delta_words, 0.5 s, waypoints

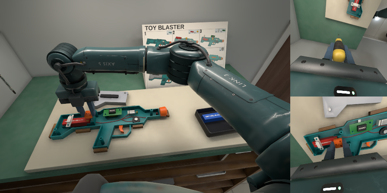R -201 378 320, 0 100 -1, 99 0 13, 24. L -443 160 353, 0 100 1, 12 1 -99, 29. Base. Head -19 43. Camera 460, 0 68 73, 100 0 0

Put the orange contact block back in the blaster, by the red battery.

R left 1 down 6 away 1 tipaway 0 close 24 L right 0 tipaway 0 close 28 B500500500
